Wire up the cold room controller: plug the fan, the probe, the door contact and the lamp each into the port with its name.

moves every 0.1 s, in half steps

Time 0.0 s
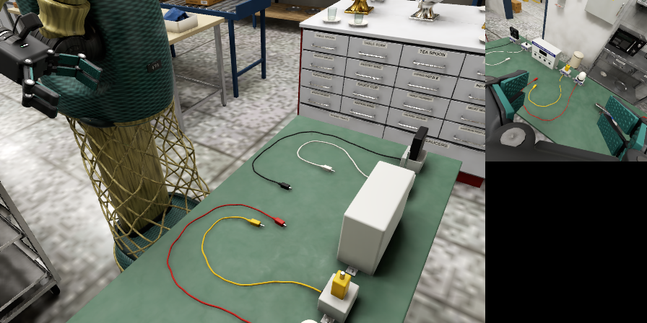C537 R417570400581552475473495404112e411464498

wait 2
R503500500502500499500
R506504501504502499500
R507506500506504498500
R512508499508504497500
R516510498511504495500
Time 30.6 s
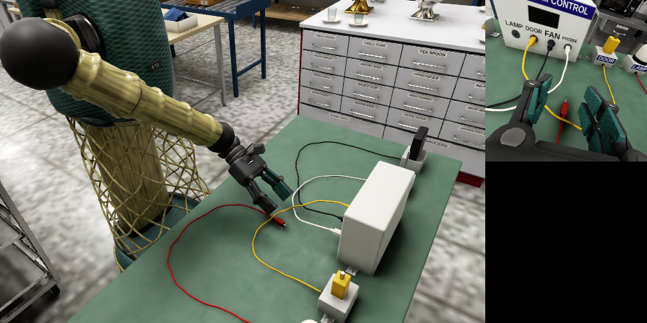C537 R510664420564553444434501425054e411550393

hold
R498502501
hold
hold
R507504492496502498468
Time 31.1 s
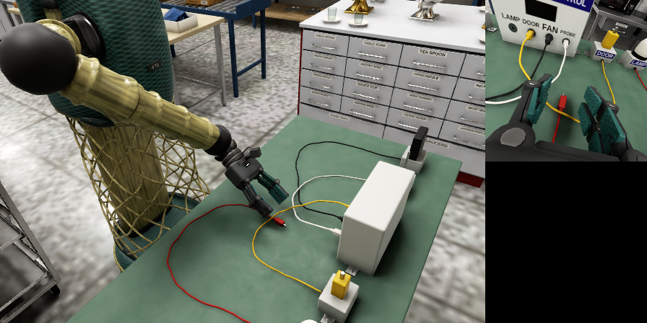C537 R509666420564553444434500425054e411551392

R514510485492504493500
R517516483490506490500
R515520484490504490500
R511522487492504493500
R507520492
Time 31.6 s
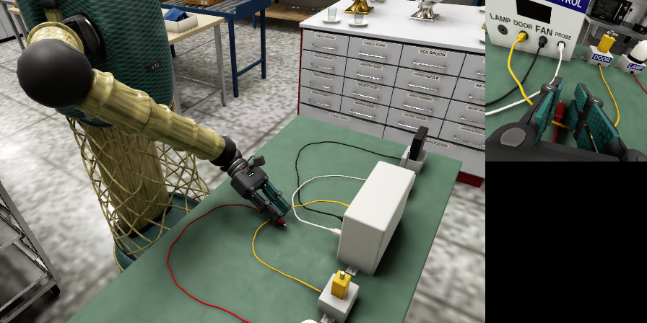C537 R512670415565544438431500428022e416558393

R503512498499500498500
R502506499
hold
hold
R500500503500500500488
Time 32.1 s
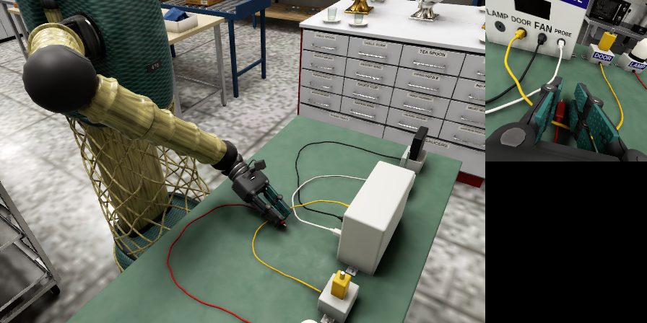C537 R513672415565543437431500428022e416560393

hold
hold
R500500500
R502500499
R507500490500500500496
R513500481
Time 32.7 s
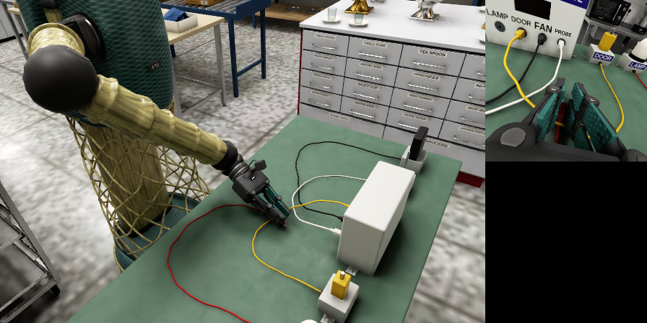C537 R514672414565543437431500428013e416560393

R518500474e502494503
R522500469
R518498474
R513498481
R507500490
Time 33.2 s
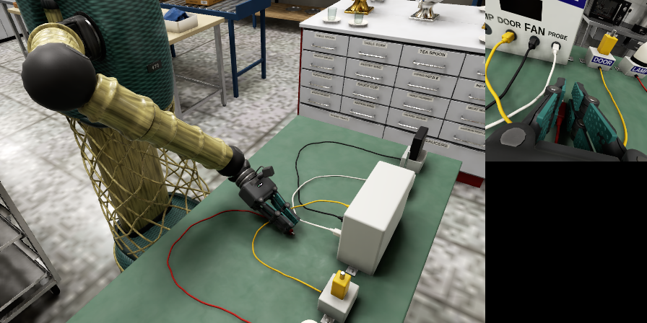C537 R518673407565543437431500428013e416559393

R503500498500500500510
R502498499500500500509
hold
hold
R497500502
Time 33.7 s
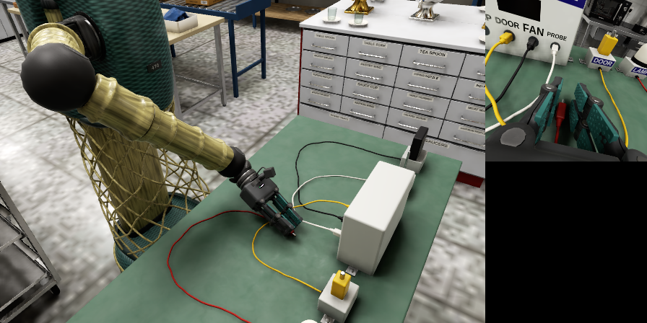C537 R519672406565543438431500428022e416559393

R490502510
R485504516
R486506515
R491508511
R496508505
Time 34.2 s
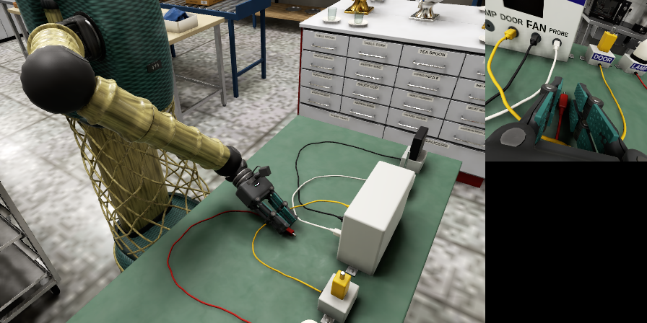C537 R516674409565543438431500428022e416561393

R498506501500500500478
R500504500
hold
hold
hold
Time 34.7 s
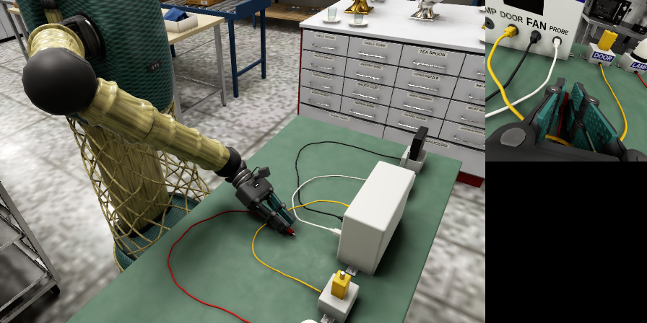C537 R515675409565543437431500428013e416561393

hold
R508482504
R517460510
R531438519500498500500
R545428531500494500500e515446521
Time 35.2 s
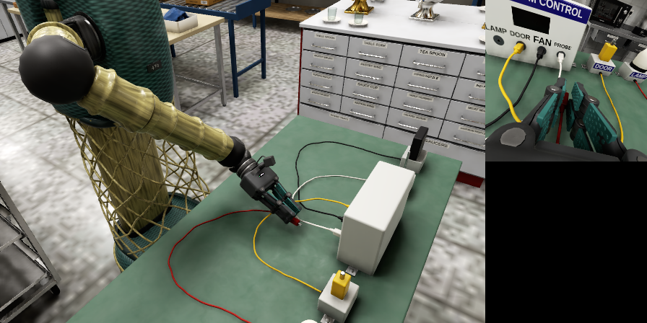C537 R520665412566543438432500427013e416556394

R561438547500492500500
R573456558500490500500
R577480565500490500500
R580494568500490500500
R582506564500492500500e574512547
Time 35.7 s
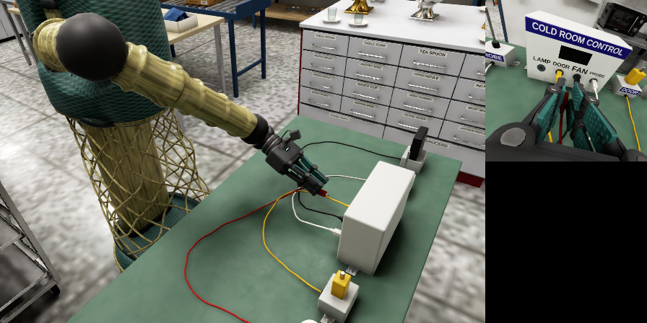C537 R541657428571544444438500422013e430551403

R585514552500492500500
R583522526500492500500
R575526497
R555524480
R535516480
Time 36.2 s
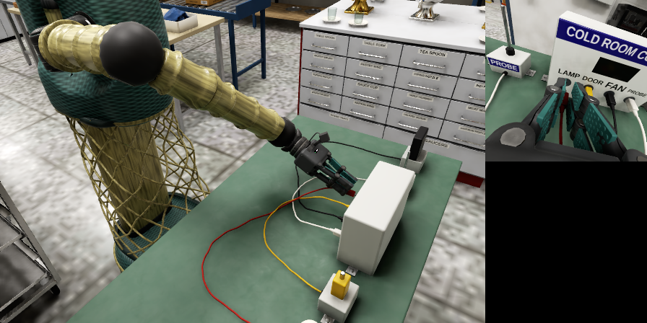C537 R560664431573544447441500419013e443558412

R516508488
hold
hold
hold
hold
R509498491
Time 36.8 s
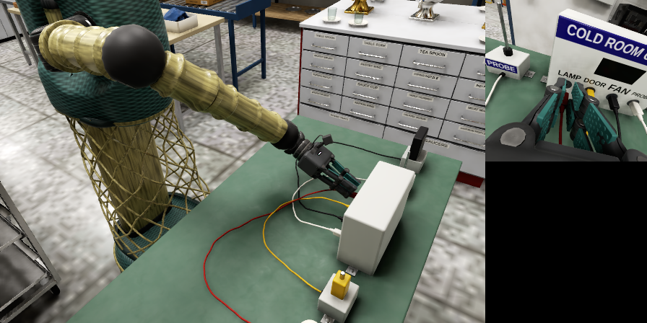C537 R562664430573543447441500419013e444559412

R517498485499500498500
R516498488
R512500493
R511500495
R513498491e502498503
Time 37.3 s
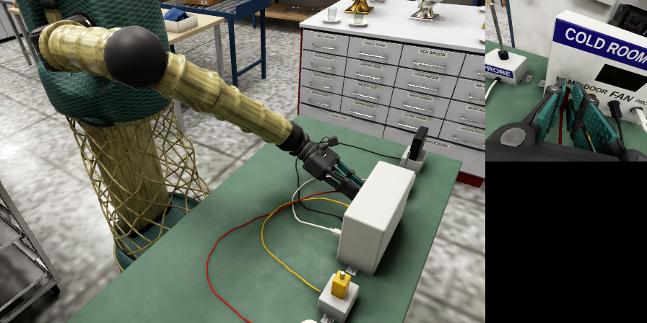C537 R565664428573543447442500419013e445560412

R516500488e508500507
R518500484
R521500482
R521500482
R520500483
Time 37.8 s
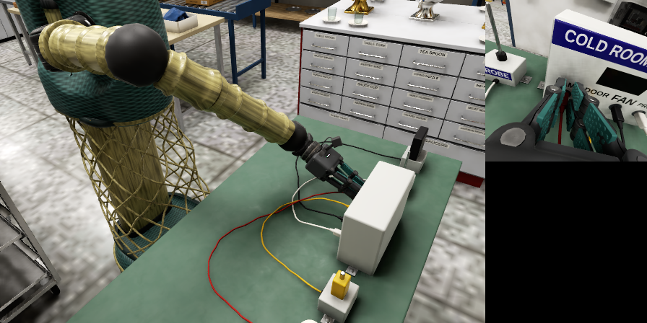C537 R567664427573545448442500419013e445559413

hold
hold
R510500490
R502500496
R499500498
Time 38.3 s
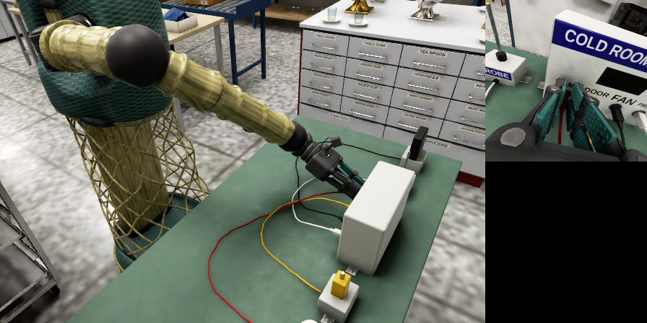C537 R566664427573544447442500419013e445559413

R497498500
R497498500
hold
hold
R497498500500500500517
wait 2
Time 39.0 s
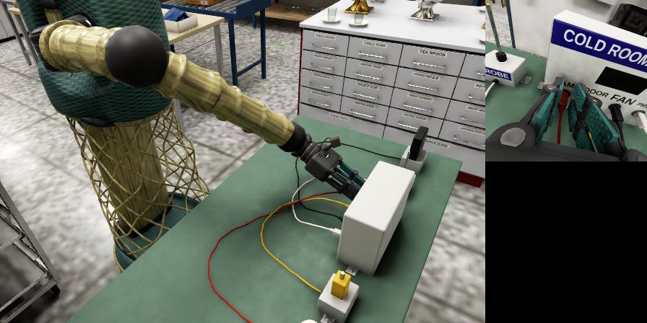C537 R566664426573543448442500419029e445560413

hold
R493494508
R480484517
R463466527
R448450538e474450492
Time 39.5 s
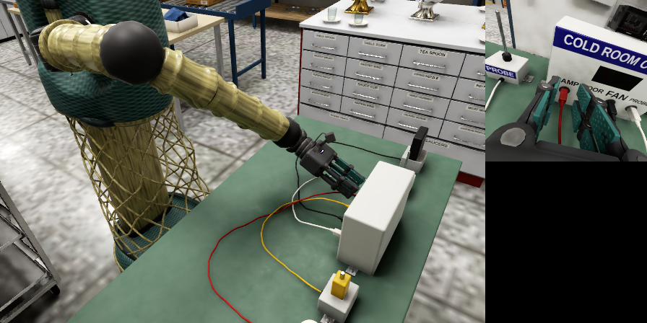C537 R562660430573543447442500419030e443556412

R440442544502500503530e471438494
R439436545506500508500e469434498
R440434544507500510500e463430497
R442432543507500510500
R450440537504500509500
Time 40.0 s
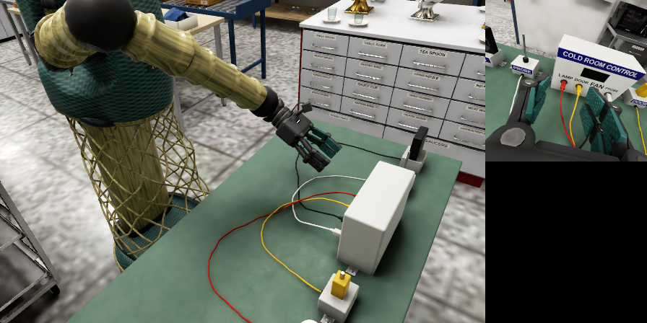C537 R545643442571550450442500419060e433538410

R461456528503500508500
R477474517
R490490507
hold
hold
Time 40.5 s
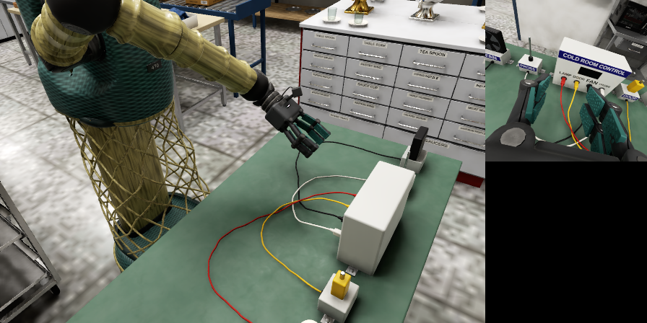C537 R539637446569553451442500419060e429532411

hold
hold
hold
hold
hold
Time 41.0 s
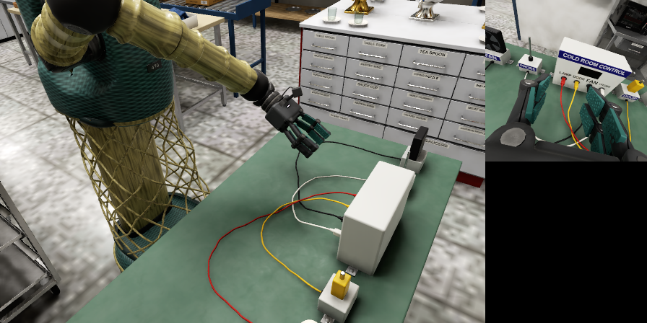C537 R539637446569553451442500419060e429532411

hold
hold
hold
hold
hold
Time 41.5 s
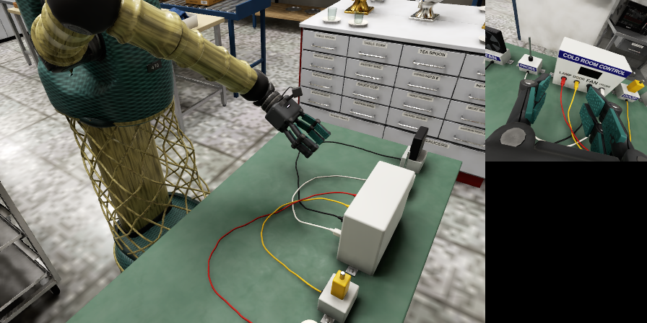C537 R539637446569553451442500419060e429532411

done
